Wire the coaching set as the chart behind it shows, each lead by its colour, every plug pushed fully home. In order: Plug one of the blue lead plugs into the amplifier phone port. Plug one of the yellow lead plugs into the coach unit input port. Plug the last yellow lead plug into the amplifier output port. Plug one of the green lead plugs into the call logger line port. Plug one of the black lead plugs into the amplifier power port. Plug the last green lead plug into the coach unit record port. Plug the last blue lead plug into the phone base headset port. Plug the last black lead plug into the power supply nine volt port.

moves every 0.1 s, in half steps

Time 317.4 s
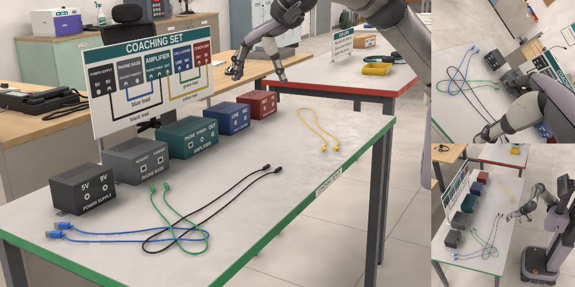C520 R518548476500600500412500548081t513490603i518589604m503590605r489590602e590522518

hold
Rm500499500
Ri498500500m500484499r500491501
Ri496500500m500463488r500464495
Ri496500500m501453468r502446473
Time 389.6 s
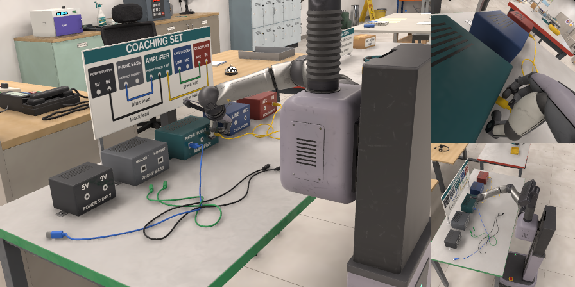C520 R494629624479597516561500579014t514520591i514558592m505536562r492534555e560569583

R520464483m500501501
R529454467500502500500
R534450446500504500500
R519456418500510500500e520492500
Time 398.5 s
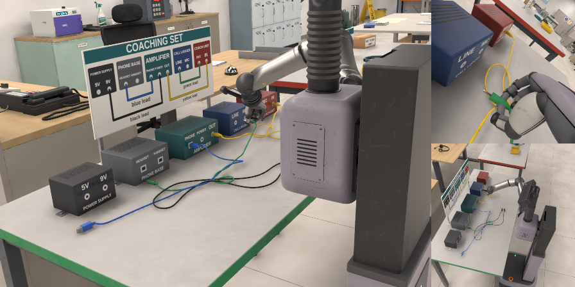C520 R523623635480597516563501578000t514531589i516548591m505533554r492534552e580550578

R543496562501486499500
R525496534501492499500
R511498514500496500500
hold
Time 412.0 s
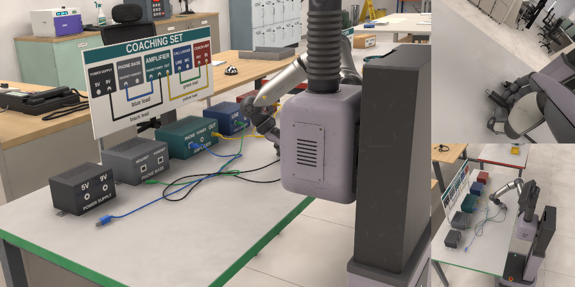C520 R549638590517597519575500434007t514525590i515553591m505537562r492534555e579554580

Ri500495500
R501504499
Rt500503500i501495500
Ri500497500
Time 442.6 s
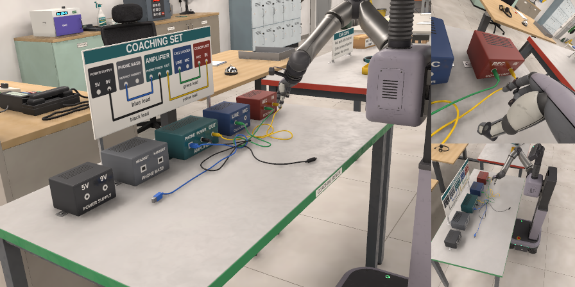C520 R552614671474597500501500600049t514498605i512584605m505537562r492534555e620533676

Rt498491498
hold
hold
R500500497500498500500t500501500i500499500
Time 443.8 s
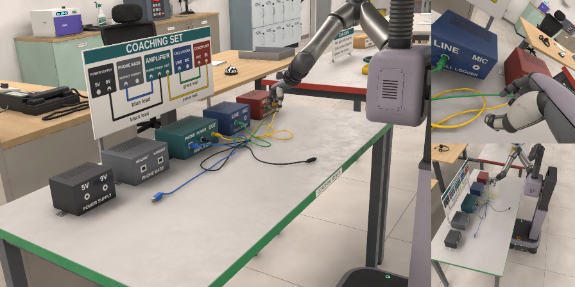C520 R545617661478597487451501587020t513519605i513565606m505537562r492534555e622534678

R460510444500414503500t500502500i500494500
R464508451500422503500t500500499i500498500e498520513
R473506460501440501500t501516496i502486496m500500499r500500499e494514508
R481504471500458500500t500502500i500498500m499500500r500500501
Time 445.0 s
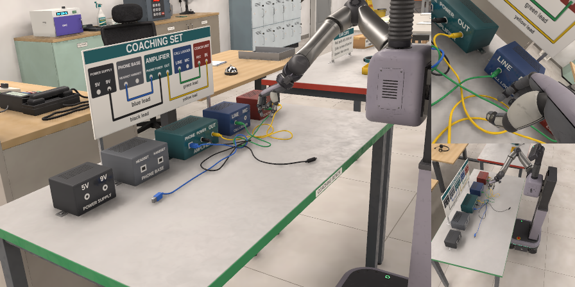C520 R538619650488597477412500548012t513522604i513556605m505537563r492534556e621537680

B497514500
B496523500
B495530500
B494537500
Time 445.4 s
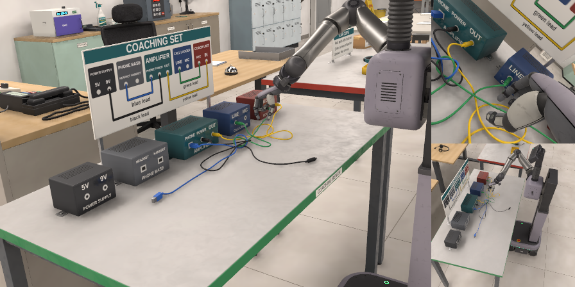C520 R533619640488597477412500548012t513521604i513556605m505537563r492534556e617537672

B493543499
R500498497 B492549499
B491554500
B490559500
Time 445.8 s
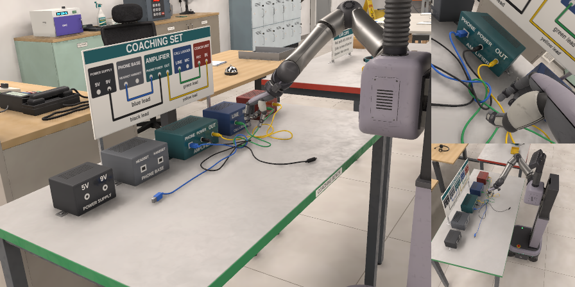C520 R524619621488597477412500548012t513521604i513556605m505537563r492534556e608537653

B489563500
B489567499
B489569499
B488570499
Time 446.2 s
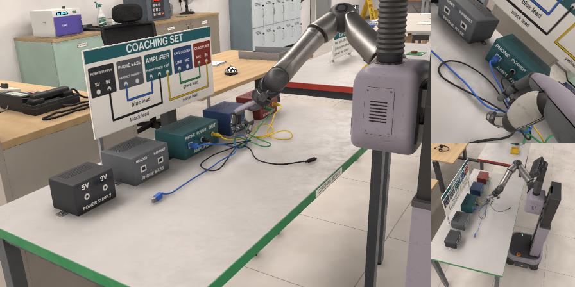C520 R511619594488597477412500548012t513521604i513556605m505537563r492534556e596537627

B488570500
B488570500
B488570500
B489568499
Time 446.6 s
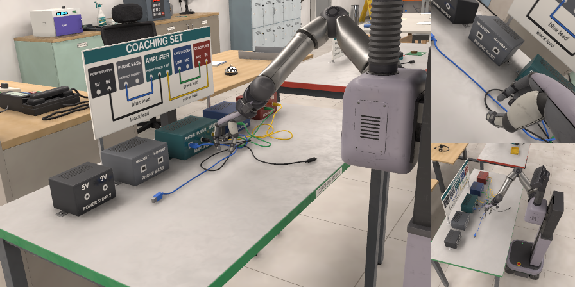C520 R498619566488597477412500548012t513521604i513556605m505537563r492534556e583537599

B490565499
B490561500
B490557500
B491552500
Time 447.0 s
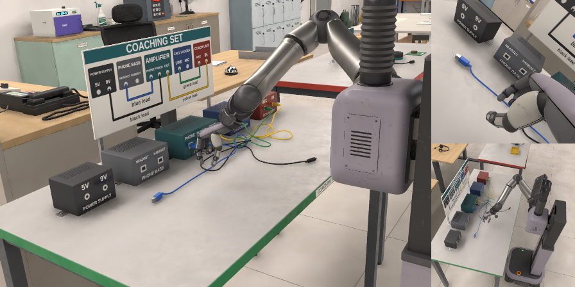C520 R487619542488597478412500548012t513521604i513556605m505537563r492534556e571537575

B492547499
B493540499
B494534500
B496527500
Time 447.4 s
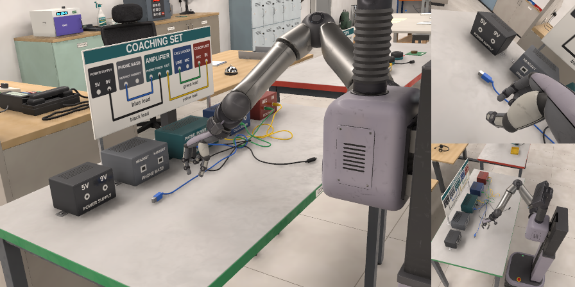C520 R479618527488597478412500548012t513521604i513556605m505537563r492534556e563537558

B497519500
B498511500
hold
hold
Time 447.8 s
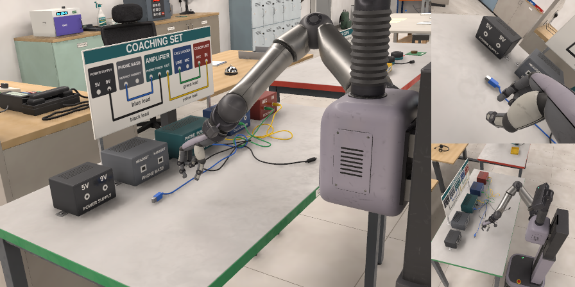C520 R478618523488597478412500548012t513521604i513556605m505537563r492534556e561537553

hold
hold
hold
R490500504
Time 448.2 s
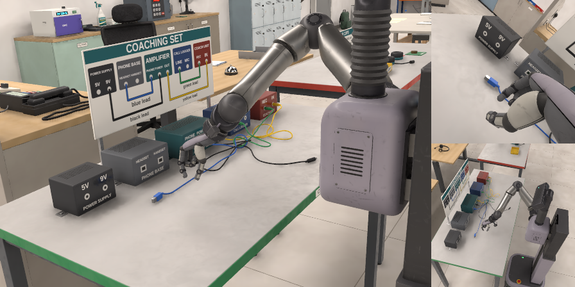C520 R478619524488597477412500548012t513521604i513556605m505537563r492534556e561537553

R479504512
R457508525
R438512537500498500500
R425514544
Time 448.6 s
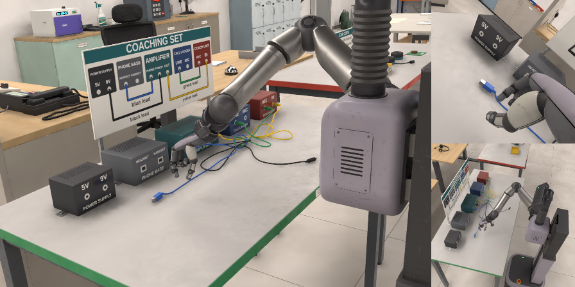C520 R472620527488597477412500548012t513521604i513556605m505537563r492534556e557538552

R423514546
R434510538
R451506527501498501500
R473502515
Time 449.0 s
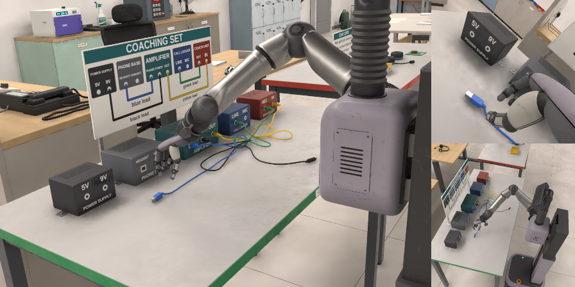C520 R460622534488597477412500547012t513521604i513556605m505537563r492534556e550542550

hold
R496498501
hold
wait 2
R499504496
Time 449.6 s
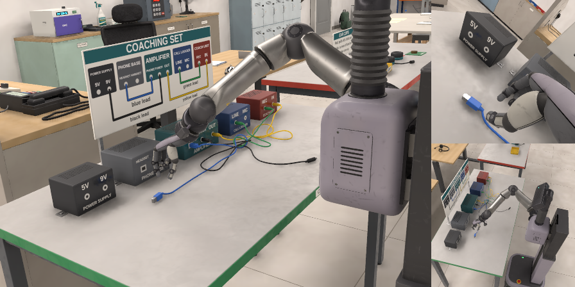C520 R459622535488597477412500547012t513521604i513556605m505537563r492534556e549543549

R495512491
R489524486500498500500
R486534480
R485540478500496500500
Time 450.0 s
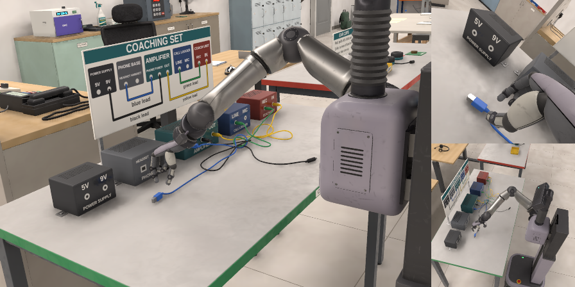C520 R458626533488597477411500546012t513521604i513556605m505537563r492534556e547545549

R486542480
R489538486
R493530490
R497520494
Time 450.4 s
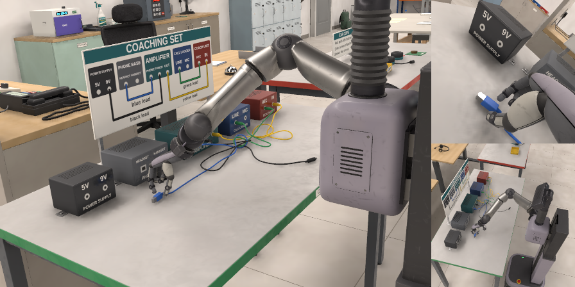C520 R456632531489597477411500545012t513521604i513556605m505537563r492534556e543549548

R499512496
R500506497
hold
hold
hold
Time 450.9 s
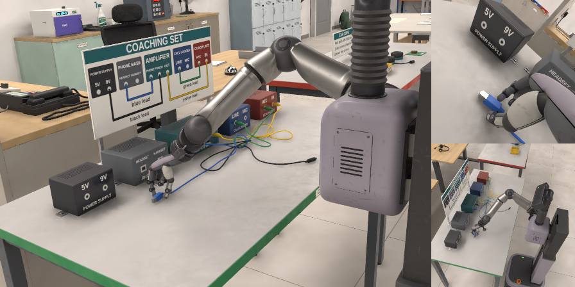C520 R456634531488597477411500545012t513521604i513556605m505537563r492534556e542550548

Rt500504500i500497500
Rt500505500
Ri500497500
Rt500504500i500496500
Rt500504500
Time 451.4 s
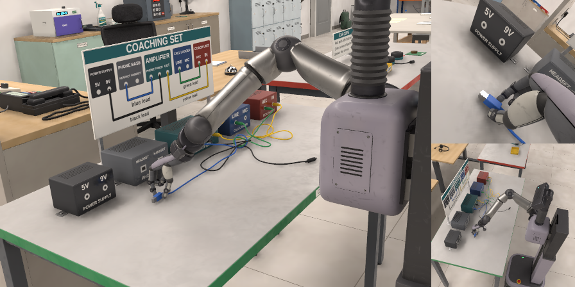C520 R456634531488597477411500545006t513526604i513553605m505537563r492534556e542550548

Ri500496500
Rt499504500i500496500
Rt500502499i500498499m500500499
Rt500508497i501492497m500500498r500500498
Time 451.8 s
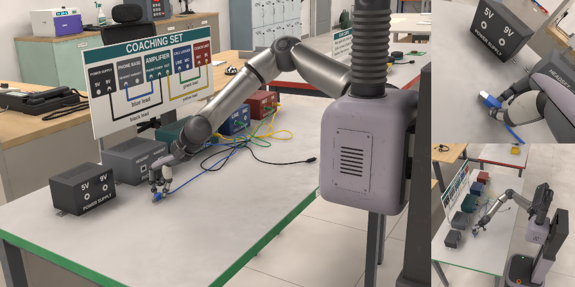C520 R456634531488597477411500545002t513529604i513550605m505537562r492534556e542550548

Rt501514495i502487495m500500497
Rt502516494i503485494r500500497
Rm500500497
Rr500500498
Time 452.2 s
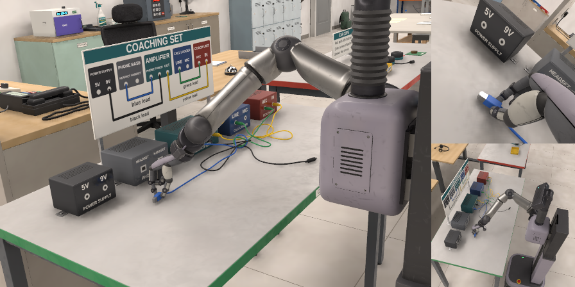C520 R456634531488597477411500545000t513530604i514549605m505537559r492534553e542550548

Rm500500497r500500498
Rr500500498
R500500497
R500502497m500500497r500500498
hold
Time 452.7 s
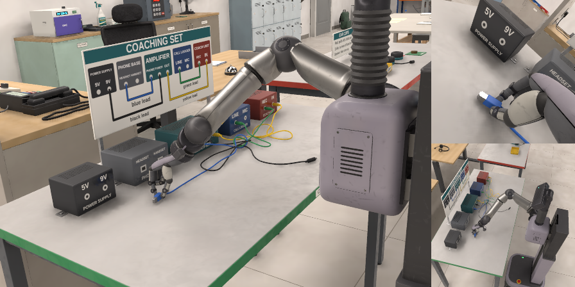C520 R456634531488597477411500545000t513530604i515549605m505537555r492534550e542550548

hold
Rt503515495m500501498r500501498
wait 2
Rm499497499
hold
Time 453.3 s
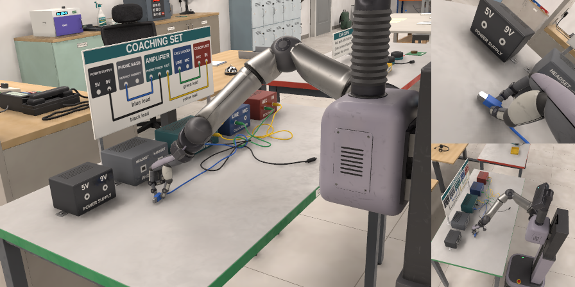C520 R456634531488597477411500545000t513530604i515549605m505537553r492535548e542550548

Rm499498500
Rm500498501
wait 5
R500494500
R500484500
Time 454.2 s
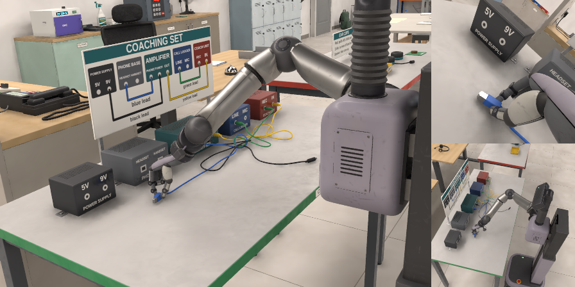C520 R456634531488597477411500545000t513530604i515550605m505534554r492535548e542550548

R503460506e517480503
R504438513499502499500
R505422520496508493500
R505420523492518486500
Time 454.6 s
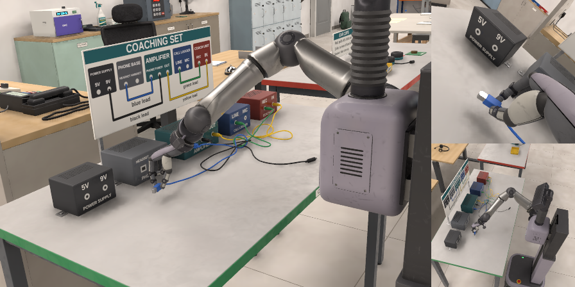C520 R456626533489597477411501546000t513530604i515550605m505534554r492535548e545546548

R504436524485534476500
R502456523475548466500
R502476520467560460500
R504490516459566457500
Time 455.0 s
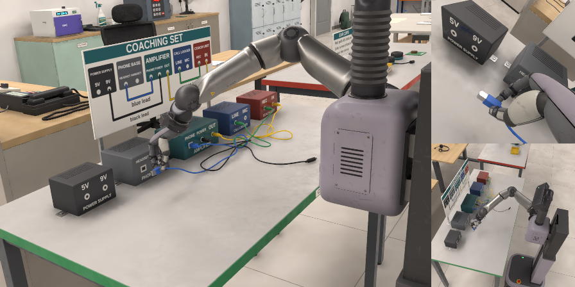C520 R457618537498594467426521564000t513530604i515550605m505534554r492535548e545545547

R504498516453570459500
R505502517448570464500
R508504517444570470500
R509504519443570475500
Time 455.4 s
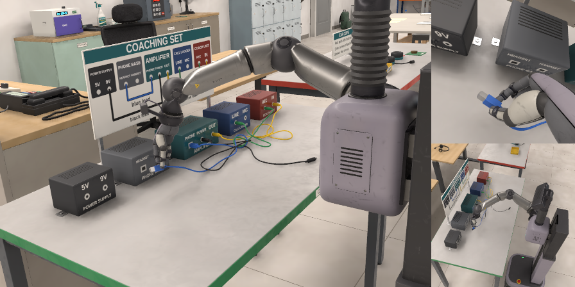C520 R458617539499581442463554576000t513530604i515550605m505534554r492535548e541551547

R511504520441572482500
R511504517438572487500
R512506516438572493500
R514506514436572500500
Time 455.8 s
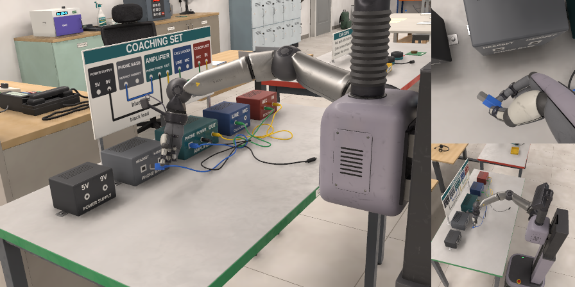C520 R459618541477558422497580560000t513530604i515550605m505534554r492535548e544557552

R515506513438570507500
R515506513440570513500
R514506509444566517500e581542553
R511506506451560519500e580548546
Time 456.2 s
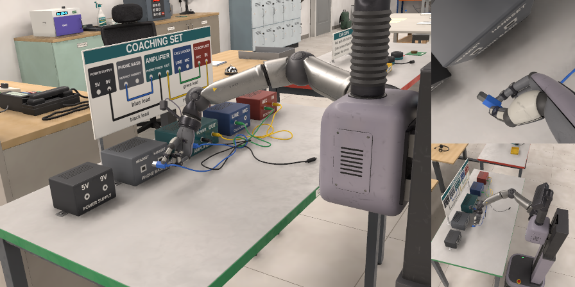C520 R460618544443528423510596528000t513530604i515550605m505534554r492535548e555563561

R510504504461548518500e567546535
R507502502474534514500
R504500499486520508500
hold
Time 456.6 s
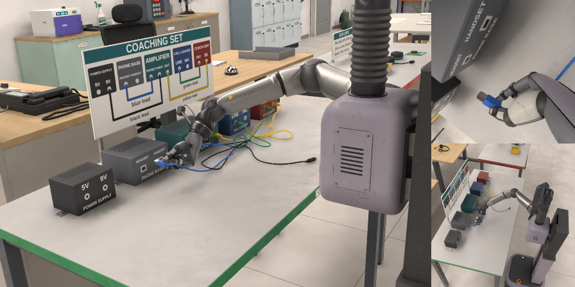C520 R460618545425510435506599508000t513530604i515550605m505534554r492535548e564569566

R500498497
hold
hold
R496504504499500499500
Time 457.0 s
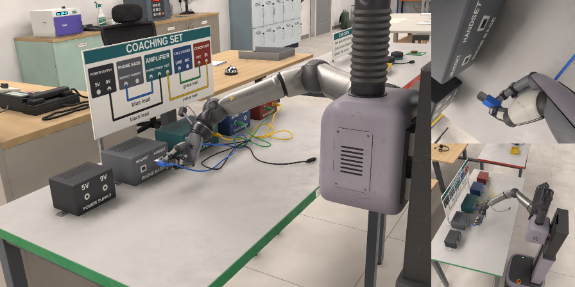C520 R460618545424509436505600507000t513530604i515550605m505534554r492535548e565569566

R487512510497500497500
R473524521493502493500e468530489
R463534530492502489500e451542483
R457536536492502489500e443544475
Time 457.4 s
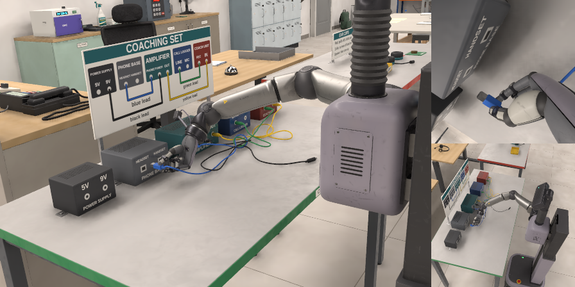C520 R456622549424510436510599503000t513530604i515550605m505534554r492535548e560573564

R458532534493502490500e443544472
R465522528496502493500e448538475
R474514519e461530479
R481504512
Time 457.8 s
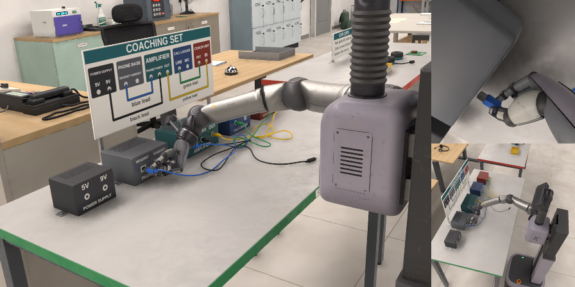C520 R450626554424511436514599501000t513530604i515550605m505534554r492535548e552579560

R489500505
R493498501
hold
hold
hold
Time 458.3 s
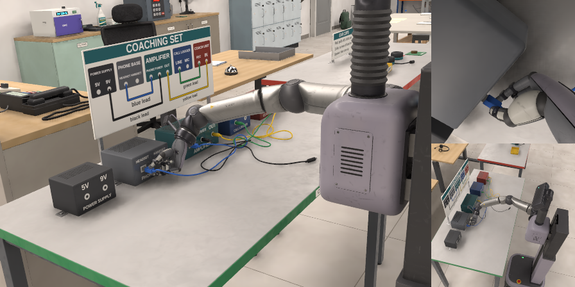C520 R449626555424511436514599501000t513531604i515550605m505534554r492535548e550580559

R493496504t500504499i499497499m501503509r500499508
R486494508t502517493i502484493m501503507r500499506
R480492511t504529485i504472485m500503502r500500502
R477492514t507532482i506468481m500500498r500500498
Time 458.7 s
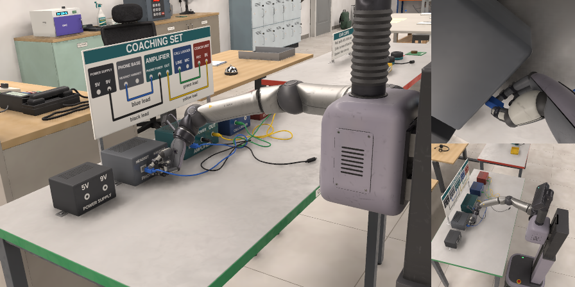C520 R448626555424511436514599501000t510533603i515551605m505536560r492534553e548581557

R476488515t508530483i505467480m500500497
R477488514m500500497r500500498
R480490511t510529484i507468481r500500498
Rm500500497r500500498
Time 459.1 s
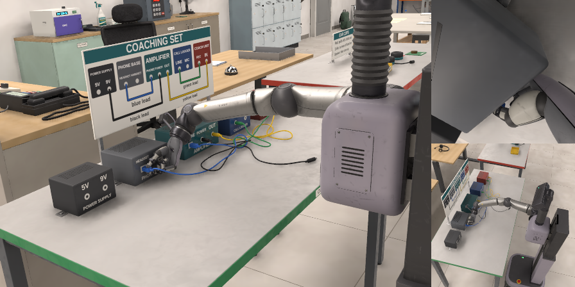C520 R446626557424512436515599501000t508534602i513551605m505536556r492534550e543582554

hold
Rt511527485m500501498r500501498
hold
hold
R494494503
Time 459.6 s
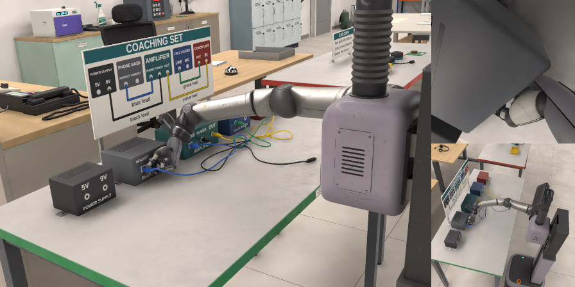C520 R446626557424512436515599501000t508535602i513552605m505537553r492535548e543582554

R499496499t512527485m500501499r500501499e513504510
R504498496
R507500493
Ri508466480
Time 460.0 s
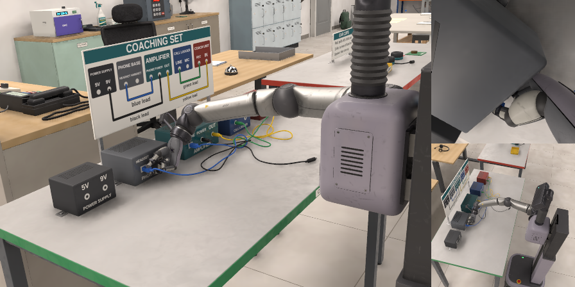C520 R446626557424511436514599501000t510534603i513551605m505538552r492536547e545582556

R504498496500500500500
hold
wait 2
R500494497t505516494i503482493
R499492499t499500500i500499500
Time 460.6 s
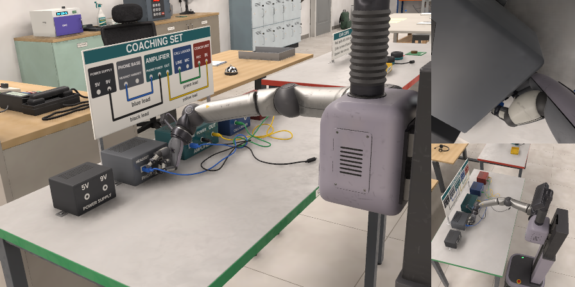C520 R446626557424511436514599500000t511533603i513551605m505538552r492536547e546582556

Rt500499500i500501500
Rt501497500i500502500
Rt501496500i500502499
Rt501492500i500503499m500499502r500499502
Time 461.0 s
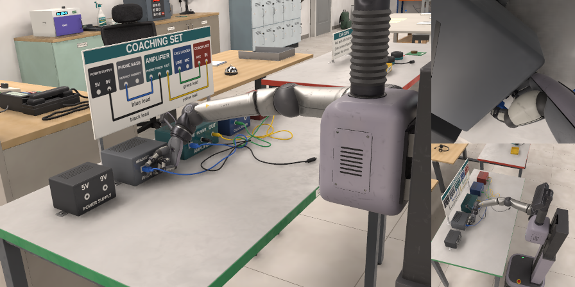C520 R446625557424511436514599500004t511530603i513556606m505538552r492536547e546582556

Ri499503499m500498506r500499504
Rt501495501m500498506r500499505
R503498500t501496501m500499506r500499505
R508498503i500499501m500500502r500499504
